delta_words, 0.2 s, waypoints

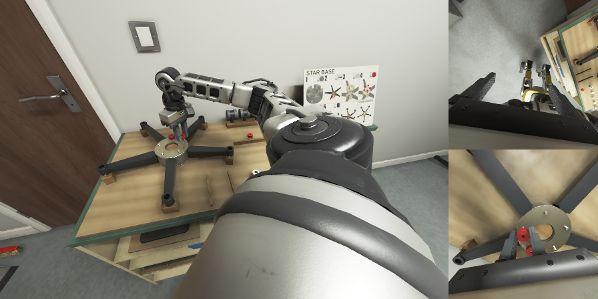R -165 352 471, 0 100 0, -51 0 -86, 25. L -338 -34 -159, 0 100 0, 50 0 87, 110. Base. Head -60 42. Camera 451, 0 67 74, 100 0 0

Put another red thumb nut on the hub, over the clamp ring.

R right 1 down 4 near 1 tipaway 0 close 25 L right 0 B500500500 E500500
